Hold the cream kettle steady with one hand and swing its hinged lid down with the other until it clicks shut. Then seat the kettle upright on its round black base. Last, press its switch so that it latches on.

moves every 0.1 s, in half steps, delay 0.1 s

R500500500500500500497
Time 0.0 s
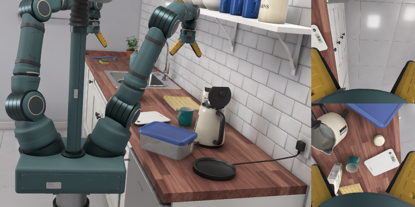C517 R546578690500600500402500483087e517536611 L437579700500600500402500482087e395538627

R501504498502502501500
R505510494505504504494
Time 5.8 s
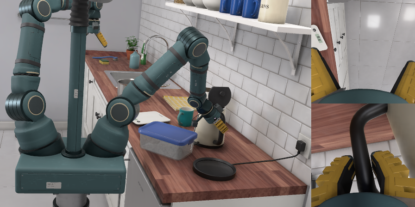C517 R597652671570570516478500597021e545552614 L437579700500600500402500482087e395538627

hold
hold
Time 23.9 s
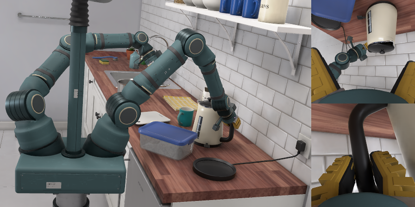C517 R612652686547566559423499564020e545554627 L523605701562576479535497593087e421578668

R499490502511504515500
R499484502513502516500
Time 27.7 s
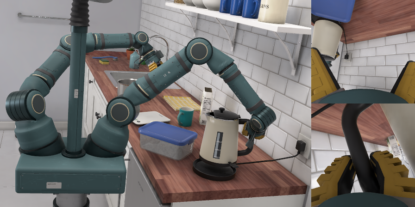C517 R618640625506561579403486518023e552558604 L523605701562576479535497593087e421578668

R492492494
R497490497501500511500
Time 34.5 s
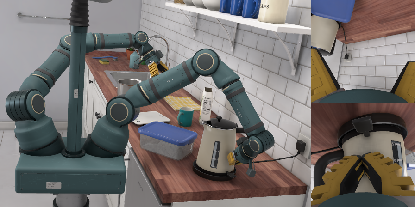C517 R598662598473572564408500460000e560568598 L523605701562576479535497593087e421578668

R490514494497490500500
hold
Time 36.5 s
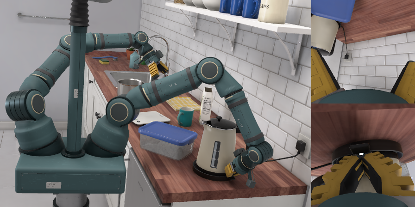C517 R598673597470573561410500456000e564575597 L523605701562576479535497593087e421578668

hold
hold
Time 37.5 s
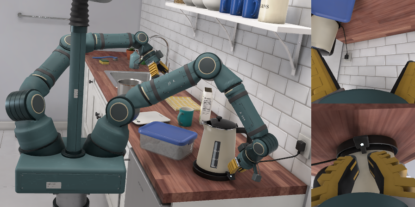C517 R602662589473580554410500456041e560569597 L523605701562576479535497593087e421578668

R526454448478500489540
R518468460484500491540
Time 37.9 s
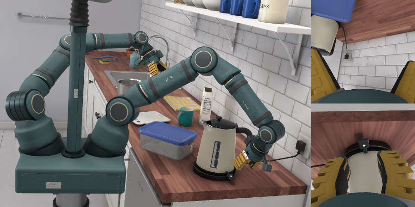C517 R606655580479587544410500456058e558565597 L523605701562576479535497593087e421578668

R503498497497500500528
hold
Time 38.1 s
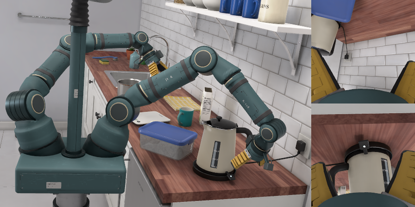C517 R606654580479588543410500456082e558565597 L523605701562576479535497593087e421578668

R499500502
hold
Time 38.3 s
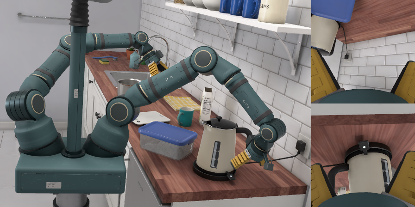C517 R606654580479588543410500456087e558565598 L523605701562576479535497593087e421578668

hold
hold
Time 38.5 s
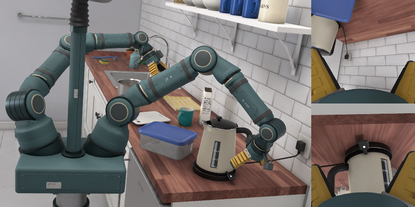C517 R606654580479588543410500456087e558565598 L523605701562576479535497593087e421578668

hold
hold
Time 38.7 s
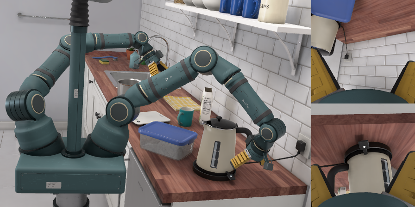C517 R606654580479588543410500456087e558565598 L523605701562576479535497593087e421578668

hold
hold
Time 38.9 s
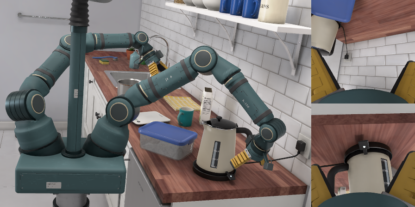C517 R606654580479588543410500456087e558565598 L523605701562576479535497593087e421578668

hold
hold
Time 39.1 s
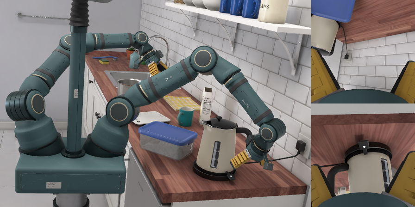C517 R606654580479588543410500456087e558565598 L523605701562576479535497593087e421578668

done
